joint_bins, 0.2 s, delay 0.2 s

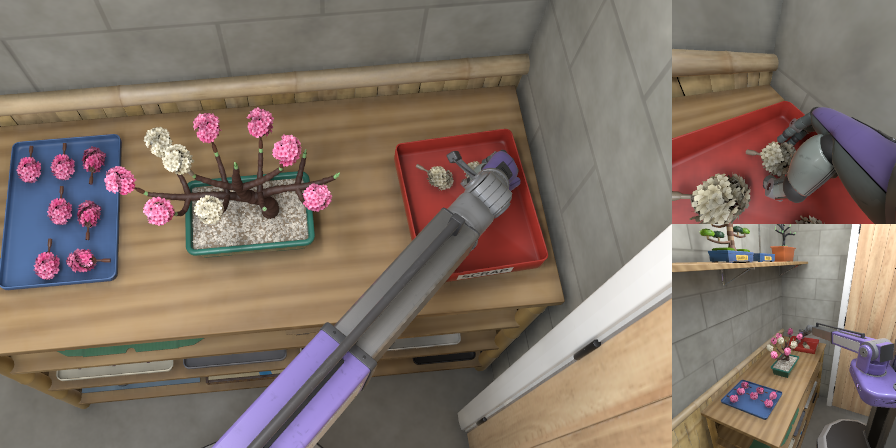R joints 63 79 272 16 -39 10, 505 -739 775, 36 10 -93, 28 -96 0, 49, tips 16 12 122, 24 76 123, 7 76 123, -8 28 65, -17 31 57. Torso joints 601. Base. Camera 9 -212 2053, 36 -15 -92, -39 -92 0

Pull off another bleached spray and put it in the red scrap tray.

127 138 117 119 117 135 193 128 128 128 128 128 128 128 129 128 128 128 128 128 127 126 128 128 128 128
